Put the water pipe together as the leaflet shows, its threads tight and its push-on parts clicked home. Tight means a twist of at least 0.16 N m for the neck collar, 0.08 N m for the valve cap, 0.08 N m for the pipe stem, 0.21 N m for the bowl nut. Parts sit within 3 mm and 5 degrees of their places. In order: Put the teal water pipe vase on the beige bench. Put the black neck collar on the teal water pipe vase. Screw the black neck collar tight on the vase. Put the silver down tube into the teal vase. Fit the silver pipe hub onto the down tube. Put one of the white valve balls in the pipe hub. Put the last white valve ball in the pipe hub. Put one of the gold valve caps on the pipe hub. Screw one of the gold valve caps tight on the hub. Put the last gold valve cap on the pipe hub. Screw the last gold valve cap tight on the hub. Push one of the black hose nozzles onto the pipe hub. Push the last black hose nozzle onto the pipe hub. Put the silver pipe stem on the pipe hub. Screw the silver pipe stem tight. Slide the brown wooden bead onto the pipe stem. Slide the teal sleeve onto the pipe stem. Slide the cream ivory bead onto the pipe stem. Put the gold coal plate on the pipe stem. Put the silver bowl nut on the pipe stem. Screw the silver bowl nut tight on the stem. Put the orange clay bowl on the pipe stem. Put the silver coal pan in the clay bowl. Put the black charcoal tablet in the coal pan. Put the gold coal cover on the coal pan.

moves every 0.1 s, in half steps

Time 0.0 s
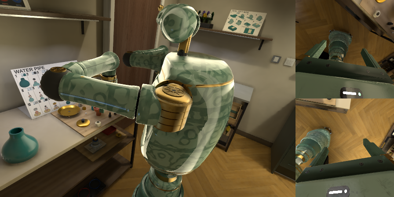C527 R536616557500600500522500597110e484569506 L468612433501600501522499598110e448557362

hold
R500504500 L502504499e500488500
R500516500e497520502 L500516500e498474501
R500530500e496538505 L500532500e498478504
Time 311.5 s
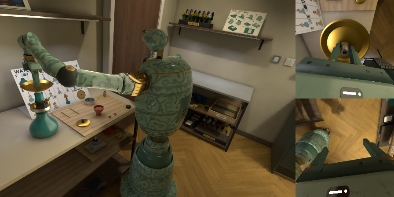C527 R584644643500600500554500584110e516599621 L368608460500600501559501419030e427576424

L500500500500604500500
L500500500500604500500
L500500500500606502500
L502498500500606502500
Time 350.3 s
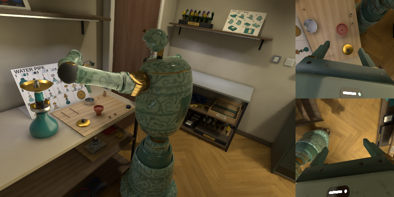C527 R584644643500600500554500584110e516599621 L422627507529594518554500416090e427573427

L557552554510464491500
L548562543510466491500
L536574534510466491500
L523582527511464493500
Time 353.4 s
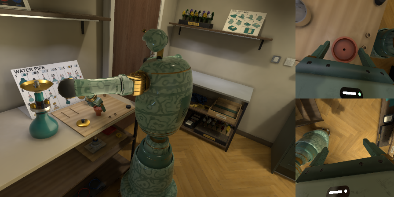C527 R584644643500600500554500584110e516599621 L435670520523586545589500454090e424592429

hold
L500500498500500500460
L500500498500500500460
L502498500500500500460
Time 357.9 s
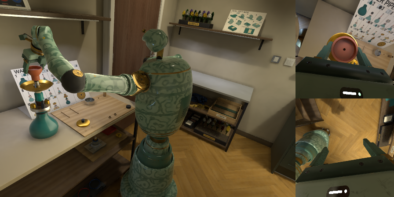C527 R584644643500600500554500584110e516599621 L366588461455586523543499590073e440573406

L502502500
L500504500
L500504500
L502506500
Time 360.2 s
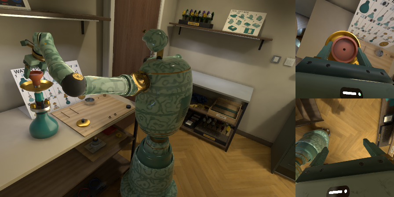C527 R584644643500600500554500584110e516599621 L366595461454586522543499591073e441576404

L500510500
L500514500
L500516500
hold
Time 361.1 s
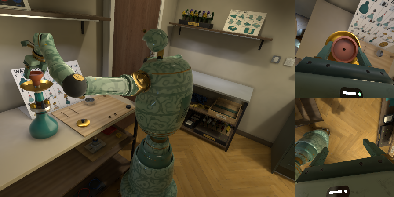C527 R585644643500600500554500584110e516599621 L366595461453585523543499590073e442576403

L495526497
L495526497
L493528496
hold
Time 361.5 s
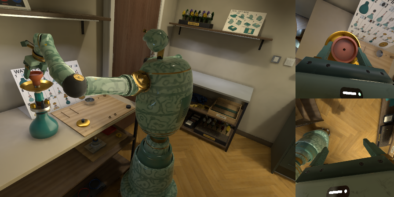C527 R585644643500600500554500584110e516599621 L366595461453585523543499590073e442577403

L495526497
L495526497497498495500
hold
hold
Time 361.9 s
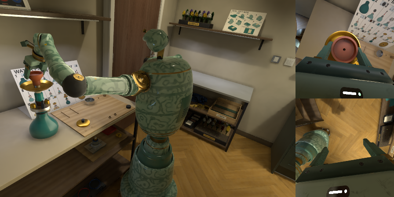C527 R585644643500600500554500584110e516599621 L366595461454586523542499591073e441577404

L497518497500500498500
L501512498500500500500
L500506500
L500500500
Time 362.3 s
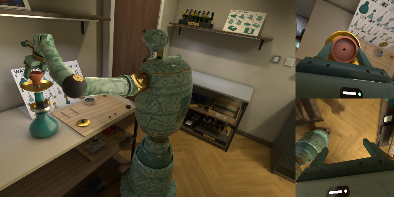C527 R584644643500600500554500584110e516599621 L366595461453585523542499591073e442577403

L500498500
L502494500
hold
L502494500
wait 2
L502496500
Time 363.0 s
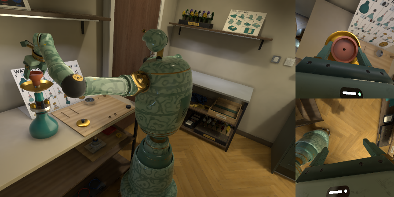C527 R584644643500600500554500584110e516599621 L366595461454586523542499591073e442577403

L502498500500498500517
hold
L502500500500500500500
hold
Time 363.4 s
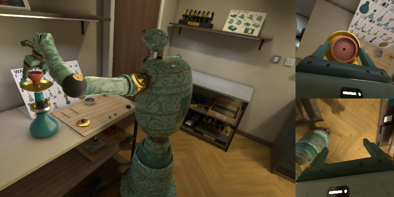C527 R584644643500600500554500584110e516599621 L366595461454586523542499591090e442576403

hold
hold
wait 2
L509484494
L520464491
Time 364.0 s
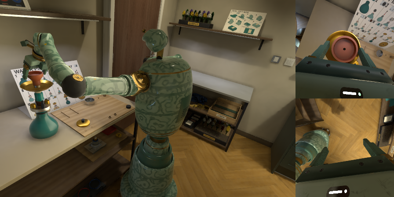C527 R584644643500600500554500584110e516599621 L367594460454586523542498591090e442576403

L529450493
L531446500
L528452528
L527462559
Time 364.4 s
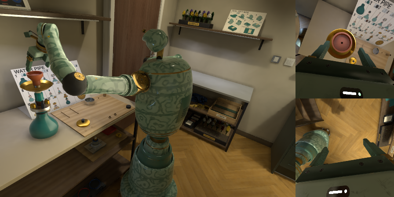C527 R584644643500600501554499584110e516599621 L373583462454586523542498591090e442573404

L528478579
L529498590500502500503e484464533
L528528586
L527552580500502500500
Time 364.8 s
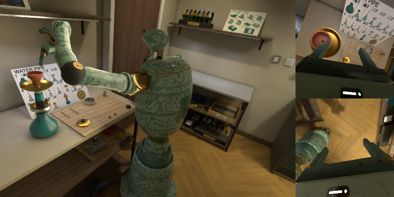C527 R584644643500600500554500584110e516599621 L379583480454586523543499591093e438566411

L526568576
L526572576
L526570576500502500500
L525570574
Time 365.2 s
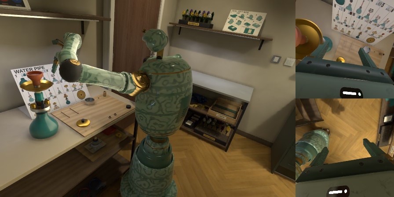C527 R584644643500600500554500584110e516599621 L385598497454586522543500590093e433566418

L525572572
L525572574501502498500
L525570574e476496558
L525570574500502500500e475500564
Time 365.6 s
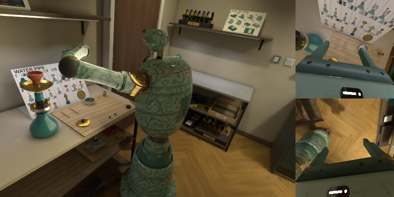C527 R584644643500600500554499584110e516599621 L390614514455586522544499590093e427566430

L525570574e475508570
L525572574
L525570574502502500500
L523570575
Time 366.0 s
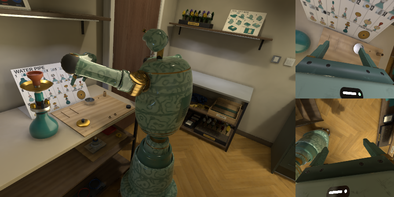C527 R584644643500600500554499584110e516599620 L396629531455587522544499590093e422569447

L525570574
L525570574500502500500
L525570574
L525572572
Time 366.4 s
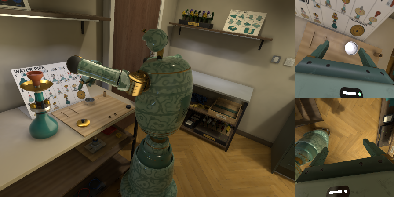C527 R584644643500600500554499584110e516599620 L401645547456587522545500589093e420576465

L519578559502502501500
L513584544502504501500e506550554
L509582527
L505572511500502500500
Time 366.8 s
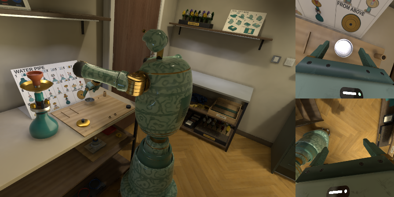C527 R584644643500600500554500584110e515599621 L405663558456587523546499589093e422586478

L500552502
L500534498
L500516498
hold
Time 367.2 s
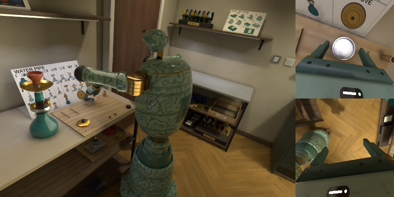C527 R584644643500600500554500584110e516599621 L405671558456587523546500589093e422592480

hold
hold
L500500500
L500506500
L500510500
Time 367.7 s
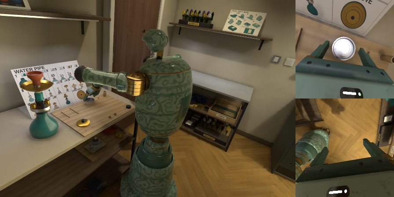C527 R584644643500600500554500584110e516599621 L405672558456587523546499589093e422593480

L500510500
L502508500
L501508498
L500510498
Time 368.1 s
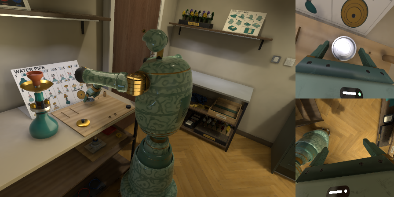C527 R584644643500600500554500584110e516599621 L405674558456587523546499589093e422594480

L500510500
L502508500
L502508500
L500510500
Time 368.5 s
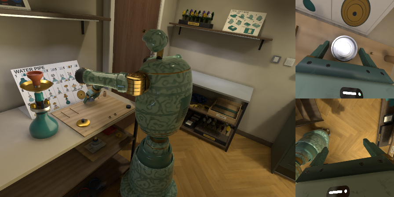C527 R584644643500600500554500584110e516599621 L405677558456587523546499589093e423596481

L500510500
L502508500
L502508500
hold
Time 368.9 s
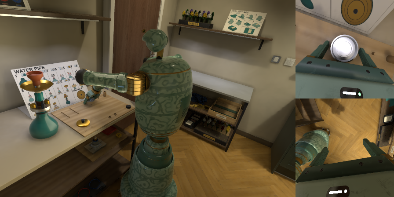C527 R584644643500600500554500584110e516599621 L405679558456587523546500589093e423597481

L500502498
L500500498502500500460
L500500500500500500460
L502498500500500500460
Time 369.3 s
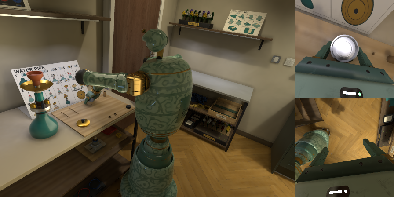C527 R584644643500600500554500584110e516599621 L405679558456587524546499589077e423597481

L502498500500500500490
L500498500500500500490
L500498500500500500490
hold
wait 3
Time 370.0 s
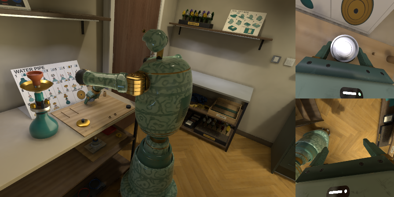C527 R584644643500600500554500584110e516599621 L405679558456587524546499589077e423597481

L500478498
L499456494500498500500e496468491
L492438475500496500500e491454471
L484428454500496500500e486448452
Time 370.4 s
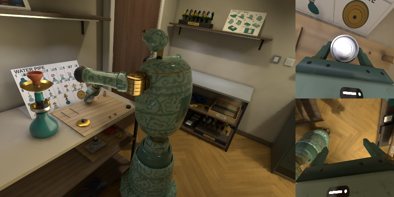C527 R584644643500600500554500584110e516599621 L404671556456587523545499589077e422592478

L477422442500494500500
L473420435500494500500
L474418432500494500500
L476418432498492500500
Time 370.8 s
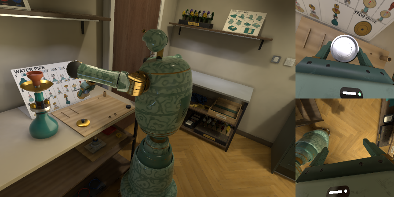C527 R584644643500600500554500584110e516599621 L398653542455586522542499591077e419580462

L474418432498492500500
L473418433500494498500
L474420432500494498500
L474418430498492500500
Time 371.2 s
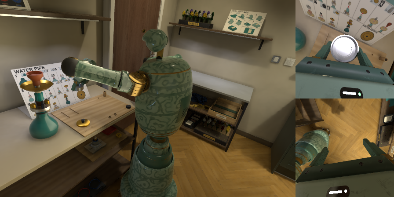C527 R584644643500600500554500584110e516599621 L393636528454587520538498593077e422572446

L474418430498492500500e523466434
L474416432500492500500
L473416433500492500500
L472418431498494500500
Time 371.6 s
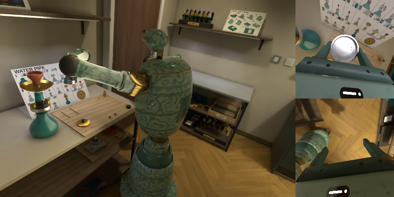C527 R584644643500600500554500584110e516599621 L387618513453587518533499595077e427566432

L474418430498494500500
L474418432500492500500
L473416433500492500500
L474418430498494500500
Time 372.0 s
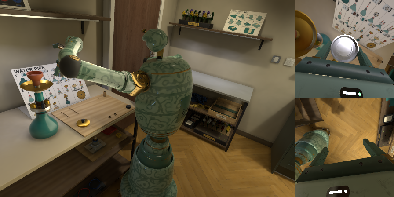C527 R584644643500600500554500584110e516599621 L381600498452587515528499596077e432564422

L474418430498494500500
L474418430500492500500
L472422429500492500500
L471434425498492500500
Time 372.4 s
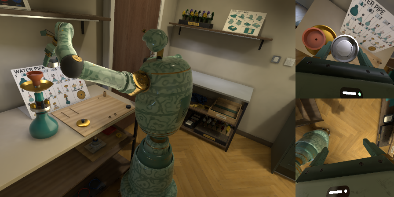C527 R584644643500600500554500584110e516599621 L375582483452587513524498597077e436562417

L469466417498492500500
L468498413500492500500e516518467
L470518421500494502500
L478528438500496502500
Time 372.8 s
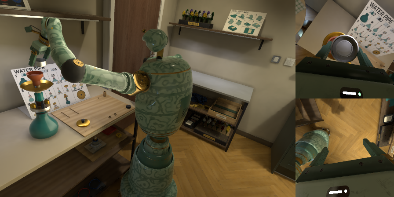C527 R584644643500600500554500584110e516599621 L369580465451587511519499598077e439565411

L489530464500496500500
L497526486
L499514496
hold
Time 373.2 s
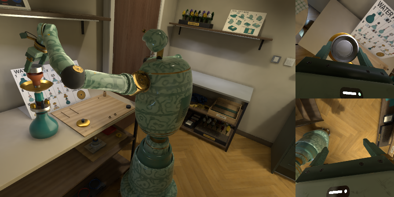C527 R584644643500600500554500584110e516599621 L367586460451587510517499598077e440569408

hold
hold
L502500500
L502504501
L500508502
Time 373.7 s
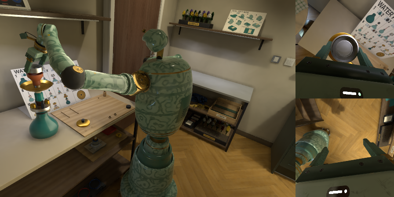C527 R584644643500600500554500584110e516599621 L367587460451587510517499598077e440570407

L500508500
L502508500
L502506500
L502506500
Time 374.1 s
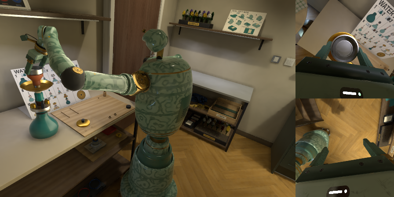C527 R584644643500600500554500584110e516599621 L367589460451587510517499598077e440571407

L502508500
L502506500
hold
L500498500
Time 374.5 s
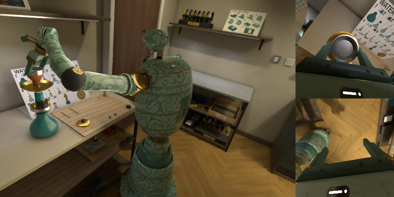C527 R584644643500600500554500584110e516599621 L367590460451586510517499598077e440571407

hold
hold
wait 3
L501500498500500500516
hold
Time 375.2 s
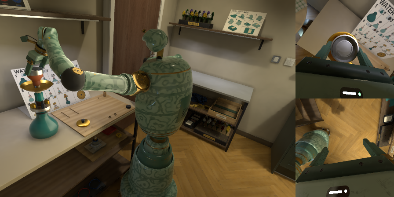C527 R584644643500600500554500584110e516599621 L367590460451587510517499598082e440571407

hold
L500498500
hold
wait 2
L512482497
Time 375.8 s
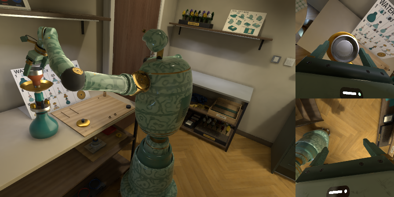C527 R584644643500600500554500584110e516599621 L367590460451587510517499598093e440571407

L524462496
L533450500500502500500
L538450511500506500500
L546468536498514499500
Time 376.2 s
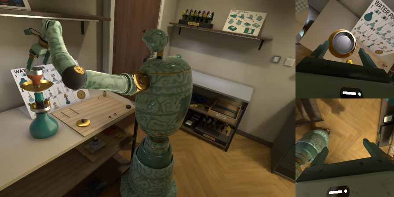C527 R584644643500600500554500584110e516599621 L373580461451586511519498598093e441569406

L555488562498524499500
L561498579500530500500
L565504587500532500461
L568514588500534500500
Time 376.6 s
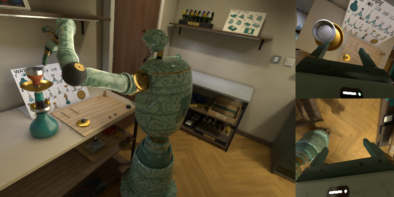C527 R584644643500600500554500584110e516599621 L386579477454586520539500592085e440566409

L570526587501534498500e493488514
L568540582501534498500
L567552578500536500500
L564562572502536500500
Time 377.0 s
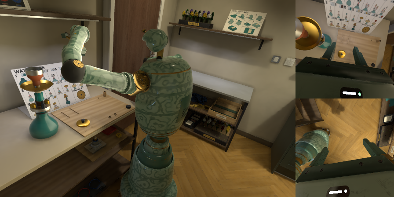C527 R584644643500600500554500584110e516599621 L401587495460587530561501579054e438565412

L561566569501534498500
L563568569501534498500
L563568569502534500500
L563566569502536500500
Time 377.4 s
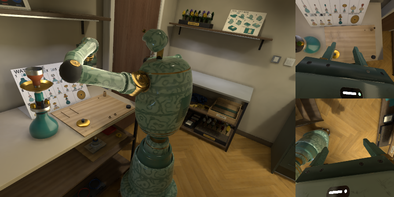C527 R584644643500600500554500584110e516599621 L414602510469587539579500561054e434567417

L564566566500536498500e475502539
L566568564500534500500
L568568563502534500500
L569568559502536500500
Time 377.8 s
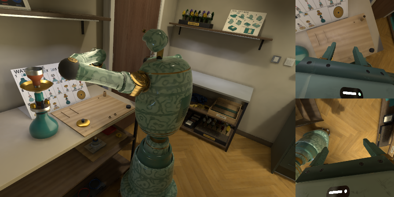C527 R584644643500600500554500584110e516599621 L428617525480587545592500539054e428568428

L572568556502536500500
L575568553502534500500
L579568550501534498500
L580568548501534498500
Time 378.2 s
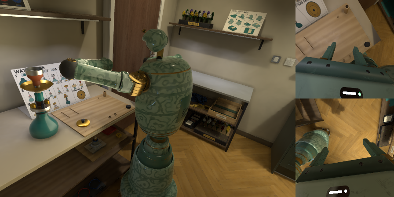C527 R584644643500600500554499584110e516599621 L444632536493587549599500514054e422574443

L581566543502534500500
L583566543502534500500e490540581
L583566543500534500500
L583566541500534500500
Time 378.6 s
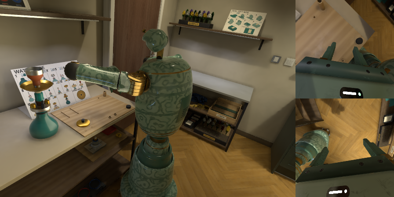C527 R584644643500600501554499584110e516599621 L462647546506587549599500489054e419583461

L583568541502534500500
L581568541502536500500
L576566538502534500500
L561566530502528500500
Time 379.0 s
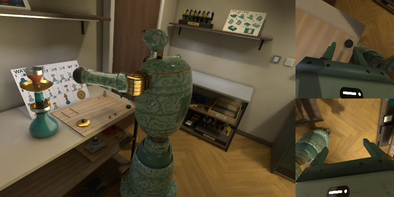C527 R584644643500600500554499584110e516599621 L480661555518587546593500463054e422595478

L542564518502522500500
L523550509502514500500
L509534502
L502518500
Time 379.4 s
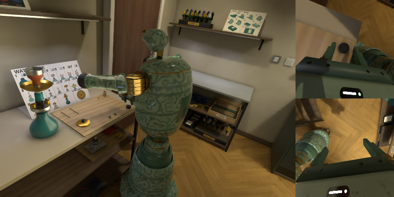C527 R584644643500600500554500584110e516599621 L486672558523587544589500454054e425604483

L502506500500500500500
hold
L500500500
hold
hold
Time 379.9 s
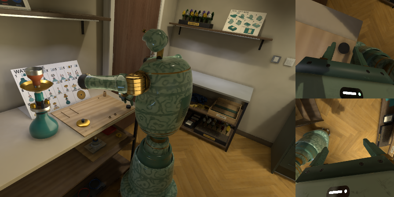C527 R584644643500600500554500584110e516599621 L486673558523587544589500454054e425605483

L500502500
L500504500
L500508498
L500508498
